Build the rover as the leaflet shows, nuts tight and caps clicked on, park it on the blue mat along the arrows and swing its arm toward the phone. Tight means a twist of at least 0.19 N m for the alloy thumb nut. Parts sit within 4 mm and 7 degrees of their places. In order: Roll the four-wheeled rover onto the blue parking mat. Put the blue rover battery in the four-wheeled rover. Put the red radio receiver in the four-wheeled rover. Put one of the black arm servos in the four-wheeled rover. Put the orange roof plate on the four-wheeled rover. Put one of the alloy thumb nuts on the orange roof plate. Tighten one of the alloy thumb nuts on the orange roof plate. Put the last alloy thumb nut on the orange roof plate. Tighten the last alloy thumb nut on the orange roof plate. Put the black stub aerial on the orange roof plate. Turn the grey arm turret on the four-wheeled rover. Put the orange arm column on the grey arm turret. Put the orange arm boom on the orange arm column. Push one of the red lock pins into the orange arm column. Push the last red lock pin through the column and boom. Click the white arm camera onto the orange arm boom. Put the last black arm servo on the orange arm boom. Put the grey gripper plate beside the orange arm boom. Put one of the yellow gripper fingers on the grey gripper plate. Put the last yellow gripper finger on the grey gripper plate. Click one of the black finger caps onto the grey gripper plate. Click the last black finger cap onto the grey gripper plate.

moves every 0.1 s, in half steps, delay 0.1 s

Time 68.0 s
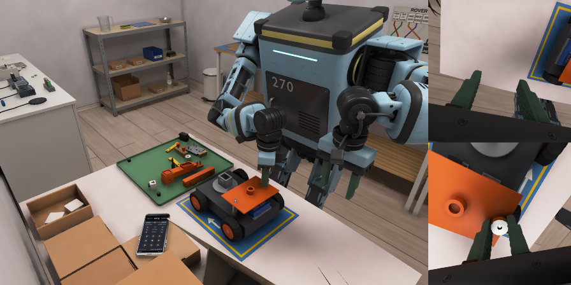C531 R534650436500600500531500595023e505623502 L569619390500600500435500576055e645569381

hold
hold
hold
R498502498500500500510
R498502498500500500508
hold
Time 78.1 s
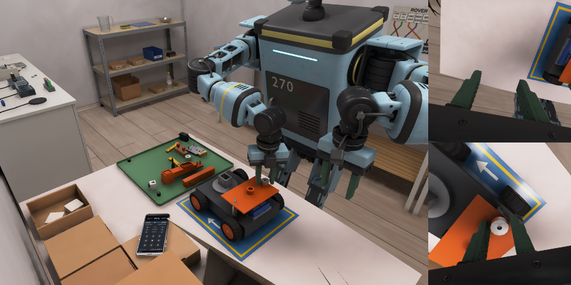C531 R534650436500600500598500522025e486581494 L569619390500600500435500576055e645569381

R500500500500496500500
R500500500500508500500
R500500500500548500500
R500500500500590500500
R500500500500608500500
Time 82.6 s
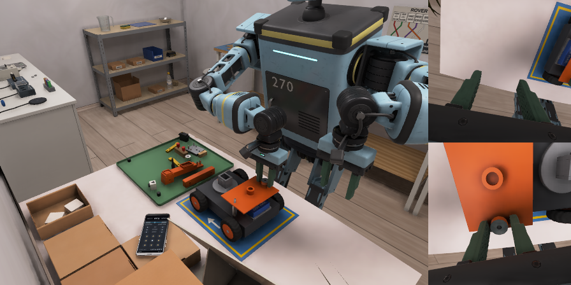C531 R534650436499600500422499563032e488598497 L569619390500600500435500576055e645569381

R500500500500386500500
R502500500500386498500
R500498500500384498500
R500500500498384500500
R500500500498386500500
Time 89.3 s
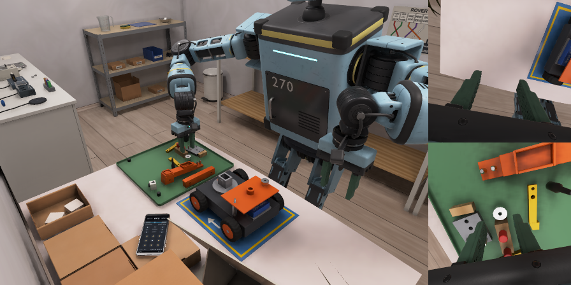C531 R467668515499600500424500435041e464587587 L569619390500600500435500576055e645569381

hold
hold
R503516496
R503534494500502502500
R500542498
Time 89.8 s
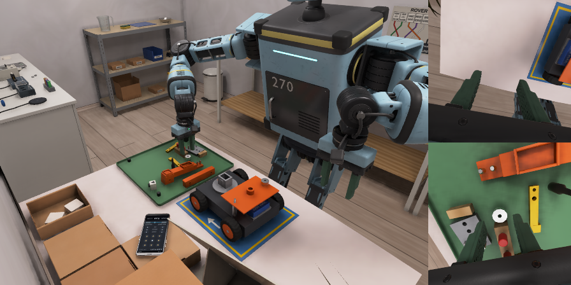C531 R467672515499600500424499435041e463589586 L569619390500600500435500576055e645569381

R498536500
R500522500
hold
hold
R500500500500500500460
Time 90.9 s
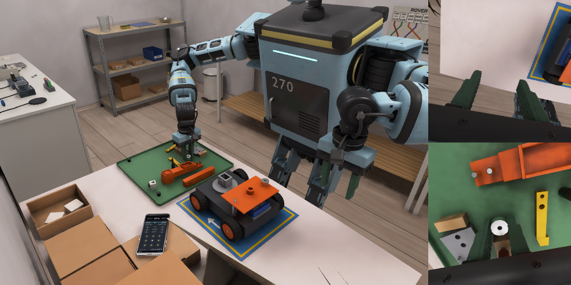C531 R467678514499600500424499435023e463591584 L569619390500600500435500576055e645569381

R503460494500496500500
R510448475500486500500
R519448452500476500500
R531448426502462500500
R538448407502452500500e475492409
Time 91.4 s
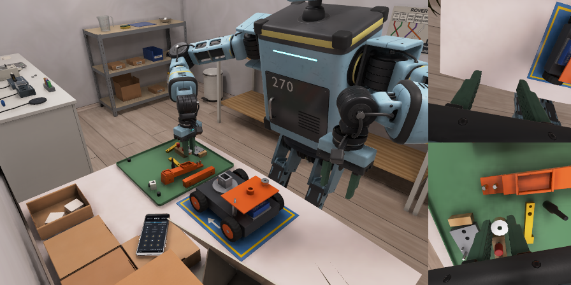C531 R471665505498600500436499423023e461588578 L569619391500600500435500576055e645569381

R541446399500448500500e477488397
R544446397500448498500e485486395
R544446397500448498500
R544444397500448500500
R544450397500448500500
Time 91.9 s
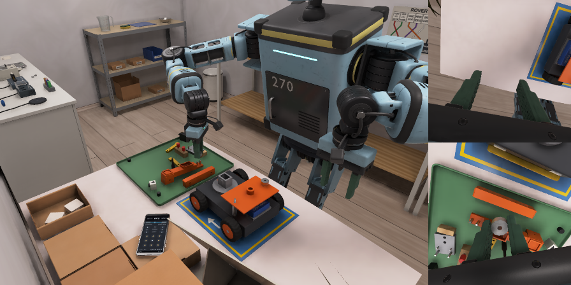C531 R482652480499600500476500403023e458585555 L569619390500600500435500576055e645569381

R544446395500448500500
R544446397500446500500
R544446397498446500500
R544446397498448500500
R544446397498448500500
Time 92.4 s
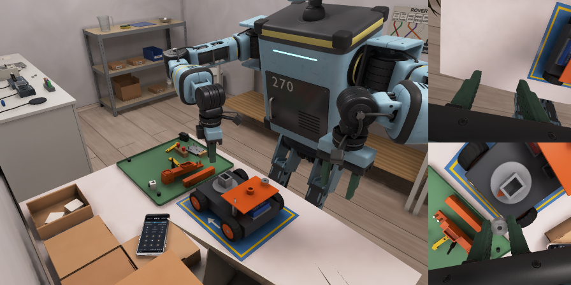C531 R494638452500600500525500403023e463580526 L569619390500600500435500576055e645569381

R544446397500448502500
R544450397500448502500
R541456401500446500500
R538472411498446500500
R528502433498448500500
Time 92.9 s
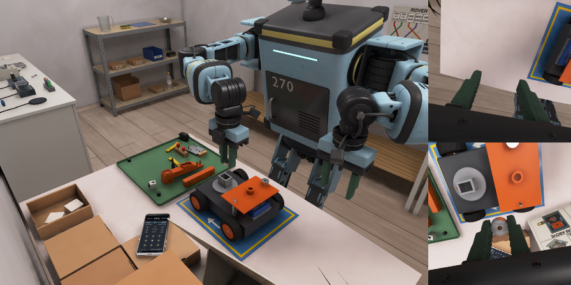C531 R507624423500600500572500430023e483571496 L569619390500600500435500576055e645569381

R517534456498454502500
R505562479498458502500
R501576494498464500500
R500566500500476500500
R500546500500488500500
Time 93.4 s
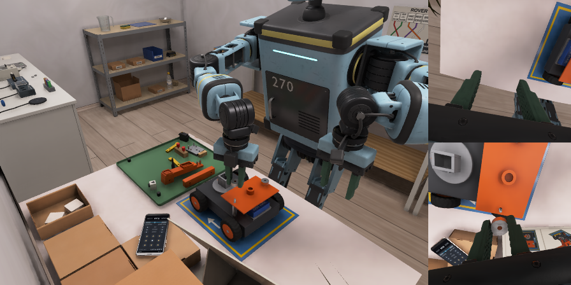C531 R509639417499600500592500460023e489579491 L569619390500600500435500576055e645569381

R500528500
R500520502500498500500
R500510500
hold
hold
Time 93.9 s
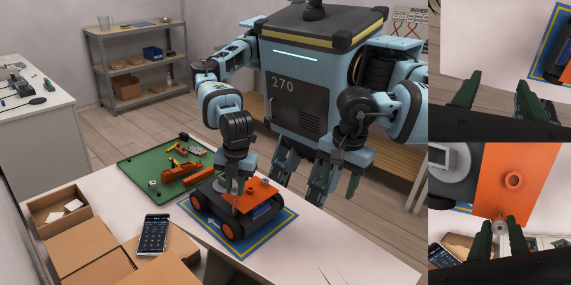C531 R509643417499600500593500462023e490581491 L569619390500600500435500576055e645569381

hold
R500502498
R501504496
R500510498
R498512500
R498514500
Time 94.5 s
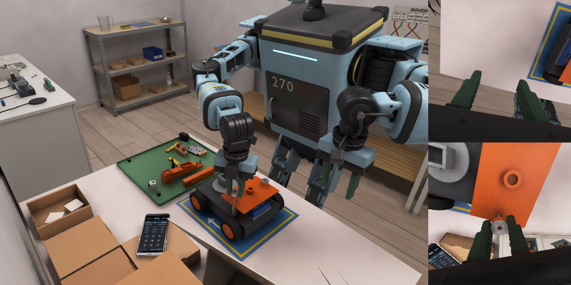C531 R509645416500600500593500462023e491581490 L569619390500600500435500576055e645569381

R500514500
R502514500
R500514500
hold
hold
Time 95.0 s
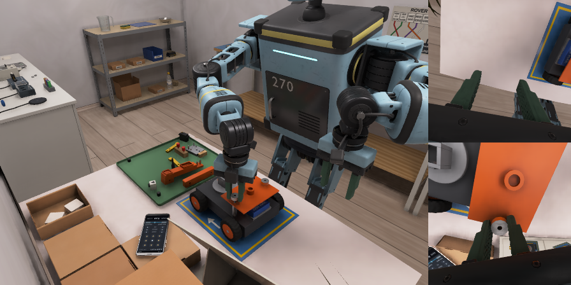C531 R509648416500600500593500462023e491584490 L569619390500600500435500576055e645569381

hold
R500506500
R500512500
R500510500
hold
hold
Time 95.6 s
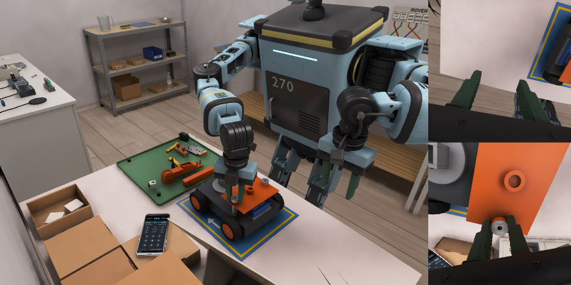C531 R509650416500600500593500462023e491584490 L569619390500600500435500576055e645569381

R498504500500550500500
R498504500500598500500
R498504500502616500500
R498504500502618500500
R498502500500620500500
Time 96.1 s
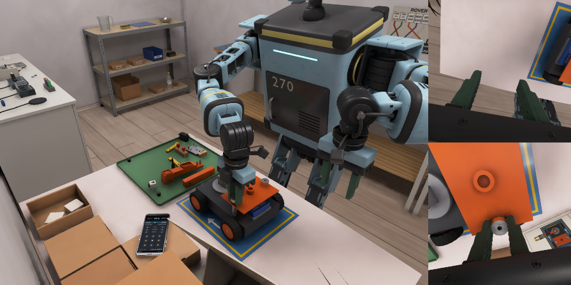C531 R509650416499600500549500413022e492585490 L569619391500600500435500576055e645569381

R498502502500620500500
R498502502500620500500
R498502502500620500500
R498502502500620500500
R498502502500620500500
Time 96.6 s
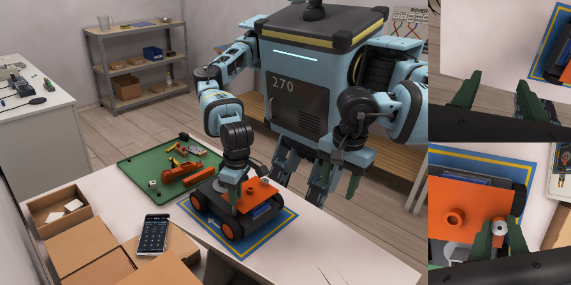C531 R509650416499600500435499424022e492586491 L569619390500600500435500576055e645569381

R500502502500620500500
R500502502500618500500
R500502502500618500500
R500502502500620500500
R500502502500620500500
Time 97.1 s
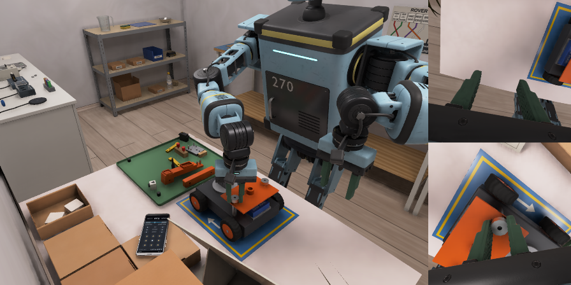C531 R509650416499600500401499512022e492588491 L569619390500600500435500576055e645569381

R500502502500618500500
R500502502500618500500
R500502502500620498500
R500502500500620498500
R500502500500618500500
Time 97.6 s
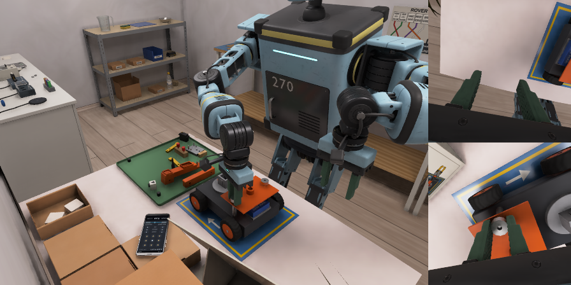C531 R509650416499600500477500597022e493590491 L569619390500600500435500576055e645569381

R500502500500618500500e504518503
R500502500500618500500
R500502500500618500500
R500502500500610500500
R500502500500570500500
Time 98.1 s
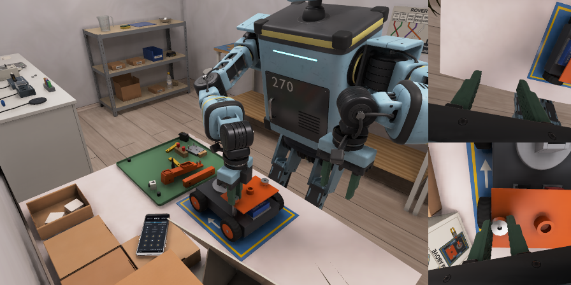C531 R509650416499600500575501566022e494594491 L569619390500600500435500576055e645569381

hold
R500500500500504500500
hold
hold
R500502500500500500510
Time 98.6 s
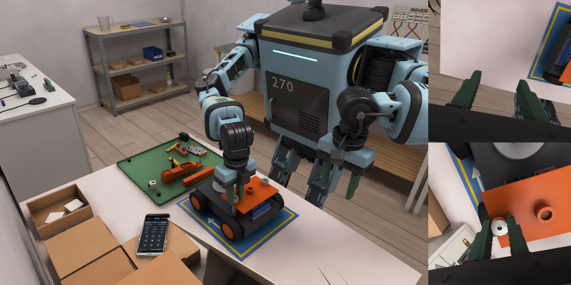C531 R509650416499600500582501558022e494594491 L569619390500600500435500576055e645569381

R500502500500500500509
hold
hold
R500498498500492500500
R500498498500452500500
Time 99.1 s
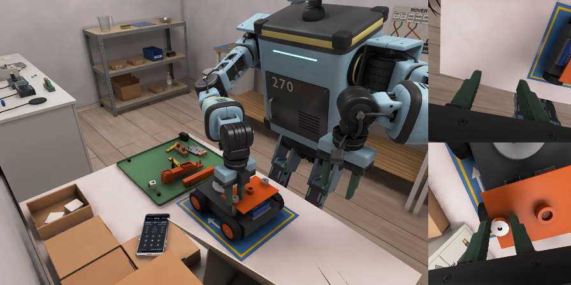C531 R509650416499600500581501559031e494594491 L569619390500600500435500576055e645569381

R500500500500410500500
R500502502500390500500
R500500500500388500500
R500500500500386500500
R500500500500386500500
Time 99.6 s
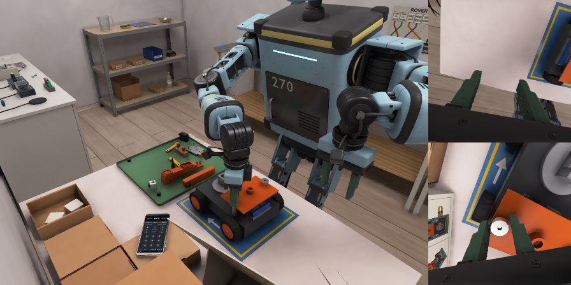C531 R509650416499600500498500600031e493591491 L569619390500600500435500576055e645569381

R500500500500388500500
R500500500500388500500
R500500500500386500500
R500500500500386500500
R500500500500388500500
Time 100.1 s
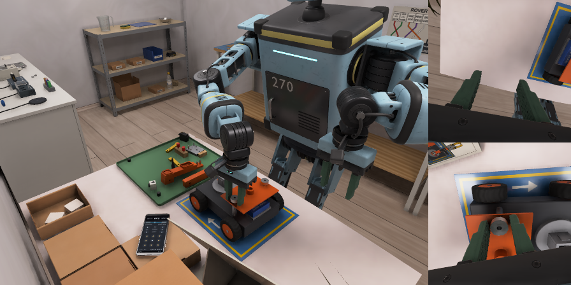C531 R509650416499600500417499556031e492589491 L569619390500600500435500576055e645569381

R500500500500386500500
R500500500500386500500
R500500500500386500500
R500500500500388500500
R500500500500388500500
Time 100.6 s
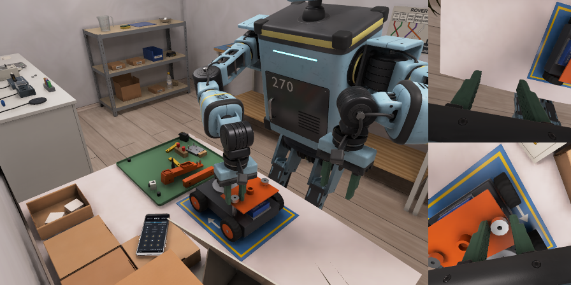C531 R509650416499600500415499447031e492587491 L569619390500600500435500576055e645569381

R500500500500386500500
R500500500500386500500
R500500500500388500500
R500500500500388500500
R500500500500386500500
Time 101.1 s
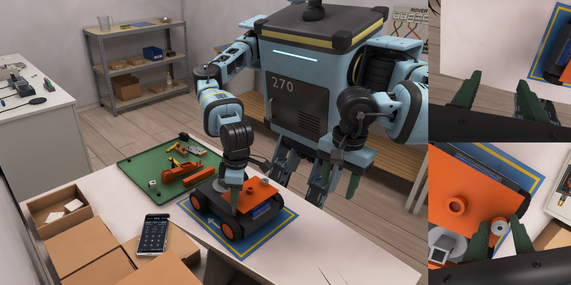C531 R509650416499600500494500400031e491585490 L569619390500600500435500576055e645569381

R500500500500386500500
R500500500500386500500
R500500500500388500500
R500500500500388500500
R500500500500394500469
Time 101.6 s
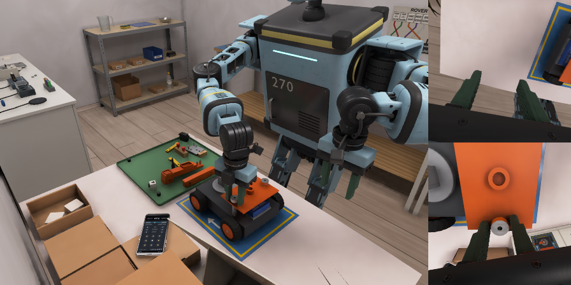C531 R509650416500600500584500446031e491584490 L569619390500600500435500576055e645569381

R500500500500432500500
hold
hold
R500500500500508500500
R500500500500546500500
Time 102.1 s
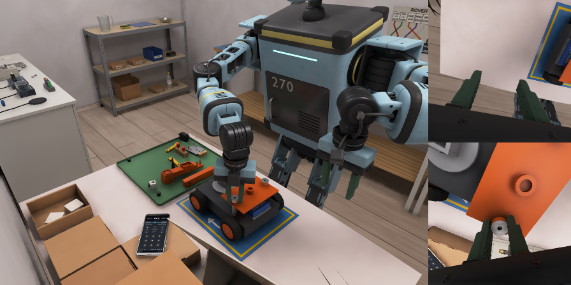C531 R509650416500600500598500483022e491583490 L569619390500600500435500576055e645569381

R500500500500590500500
R500500500500610500500
R500500500500612500500
R500500500500614500500
R500500500500614500500
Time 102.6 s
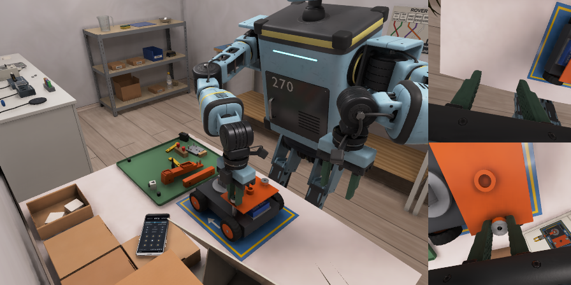C531 R509650416499600499542500409022e491584490 L569619390500600500435500576055e645569381

R500500500500614500500e502512500
R500500500500614498500
R500500500500612498500
R500500500500614498500
R500500500500614500500
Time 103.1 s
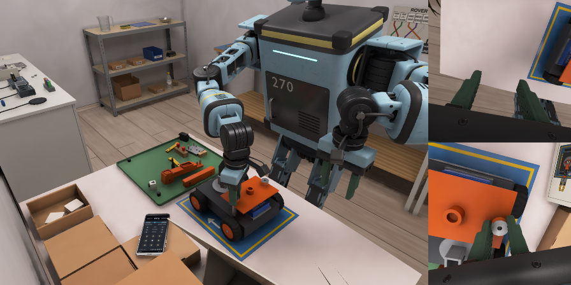C531 R509650416499600500441499419022e492586490 L569619390500600500435500576055e645569381

R500500500500614500500
R500500500500612498500
R500500502500612498500
R500500502500614500500
R500500500500614500500
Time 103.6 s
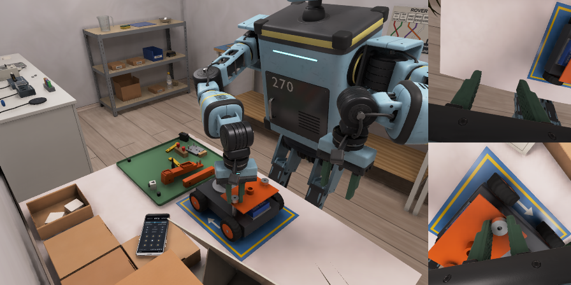C531 R509650416499600500400499501022e492588491 L569619390500600500435500576055e645569381

R500498500500614498500
R500498500500614498500
R500498500500614500500
R500498500500614500500
R500498500500612500500e504516503
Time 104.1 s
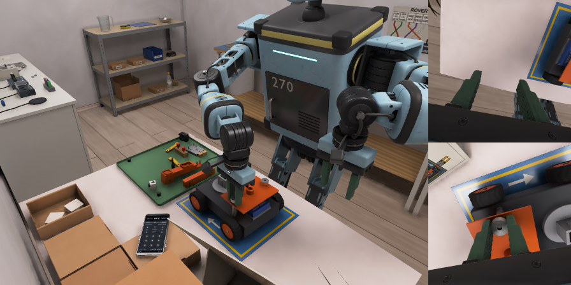C531 R509650416499600500461500592022e492590491 L569619390500600500435500576055e645569381

R500498500500612500500
R500498500500614500500
R500498500500614500500
R500498500500614500500
R500498500498606500500
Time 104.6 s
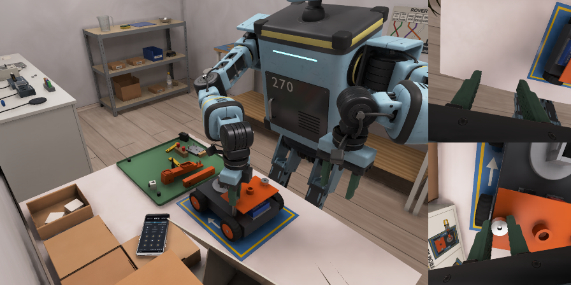C531 R509651416499600500553500585022e493593491 L569619390500600500435500576055e645569381

R500498500498566500500
R500498500500524500500
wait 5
R500496500
hold
hold
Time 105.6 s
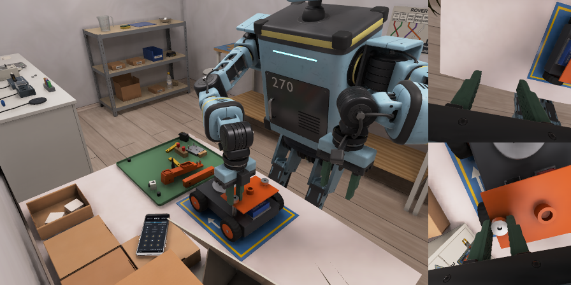C531 R509651416499600500582501558022e494595491 L569619390500600500435500576055e645569381

R500496500500500500510
R500496500500500500509
hold
hold
R500502500500474500500
R500500500500430500500
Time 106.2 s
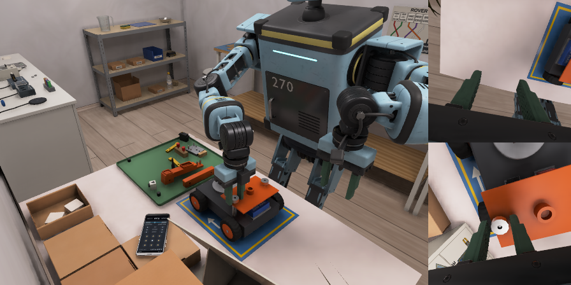C531 R509650416499600500582501558031e494594491 L569619390500600500435500576055e645569381

R500500500500398500500
R500500500500388500500
R500500500500386500500
R500500502500386500500
R500500500500386500500
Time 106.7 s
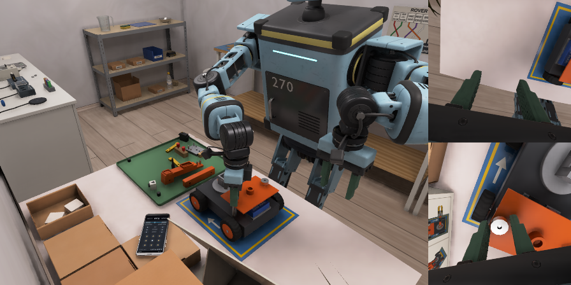C531 R509650416499600500498500600031e492591491 L569619390500600500435500576055e645569381

R500500500500388500500
R500500500500388500500
R500500500498386500500
R500498500498386500500
R498498500500386500500
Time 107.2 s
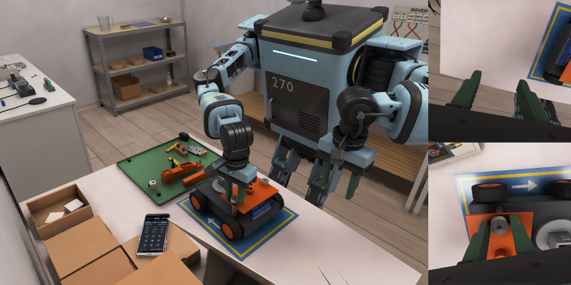C531 R509650416499600500418500557031e492589491 L569619390500600500435500576055e645569381

R500500500500388500500
R500500500500388500500
R500500500500386500500
R500500500500386500500
R500500500500386500500
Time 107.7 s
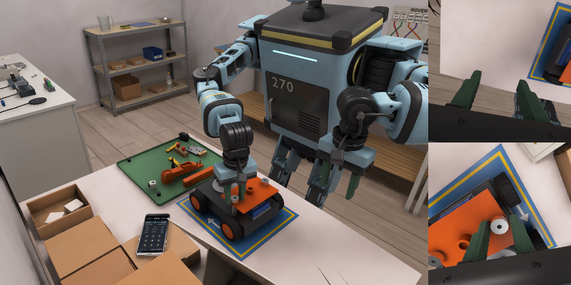C531 R509650416499600500410500456031e492587491 L569619390500600500435500576055e645569381

R500500500500388500500
R500500500500388500500
R500500500500386500500
R500500500500386500500
R500500500500388500500
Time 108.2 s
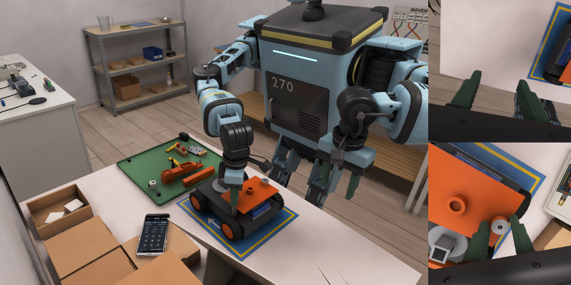C531 R509650416499600500494500400031e491585490 L569619390500600500435500576055e645569381

R500500500500388500500
R500498500500386500500
R500500500500386500500
R500500500500386500500
R500500500500412500469
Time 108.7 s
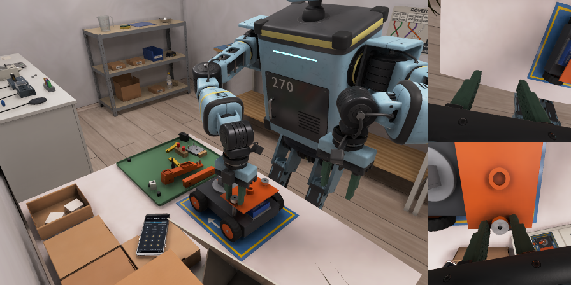C531 R509650416499600500589501455031e491584490 L569619390500600500435500576055e645569381

R500500500500458500500
hold
hold
R500500500500526500500
R500500500500570500500
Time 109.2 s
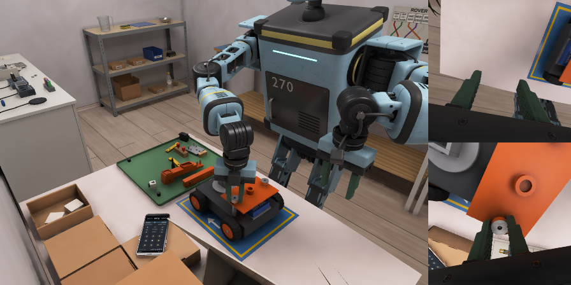C531 R509650416499600500599501483022e491583490 L569619390500600500435500576055e645569381

R500500500500602500500
R500500500500612500500
R500500500500612500500
R500500500500614500500
R498500500500614500500
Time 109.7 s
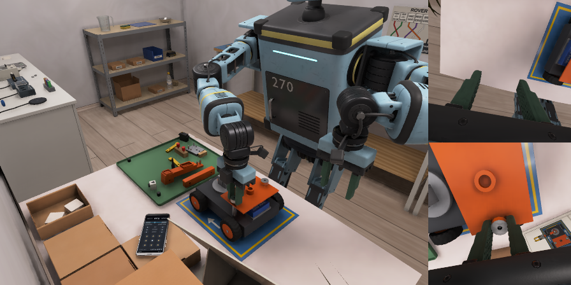C531 R509650416499600500542500409022e491584490 L569619390500600500435500576055e645569381

R498500500500614500500
R498500502500614500500e502512502
R498500502500612500500
R500500502500612500500
R500500502500614500500
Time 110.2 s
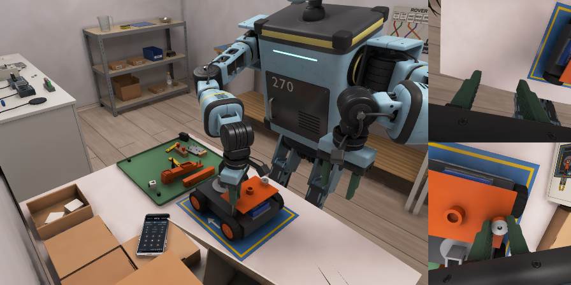C531 R509650416499600500442499419022e492586490 L569619390500600500435500576055e645569381

R500500502500614498500
R500500502500614500500
R500500502500614500500
R500500502500612500500
R502500502500612500500
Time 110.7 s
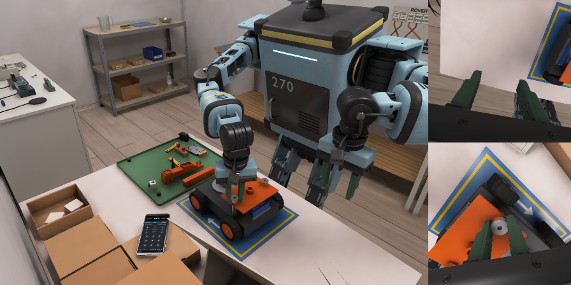C531 R509650416499600500400499501022e492588491 L569619390500600500435500576055e645569381

R502500502500614500500
R502498502500614500500
R502498500500612500500
R502498500500612500500
R502498500498614500500
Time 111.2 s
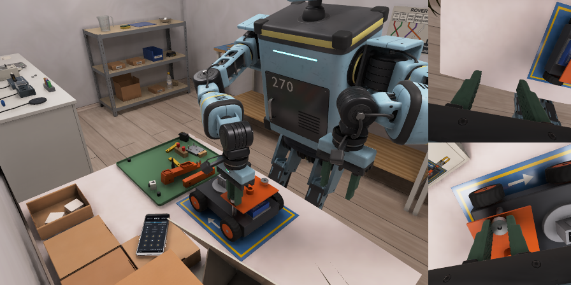C531 R509650416499600500461499592022e493590491 L569619390500600500435500576055e645569381

R502498500498614500500
R502498500500612500500
R502498500500612500500e504518503
R502498498498614500500
R502498498498588500500
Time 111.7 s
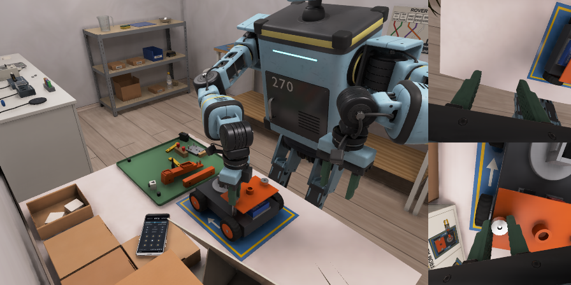C531 R509650416499600500561500579022e493594491 L569619390500600500435500576055e645569381

R502498498498544500500
hold
hold
R500498498500498500510
R500498498498498500509
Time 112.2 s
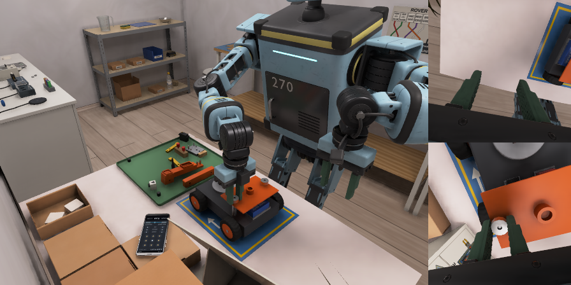C531 R509650416499600500582501557022e494594491 L569619390500600500435500576055e645569381

hold
R500502502500500500500
R500502500500492500500
R500500500500452500500
R500500500500410500500
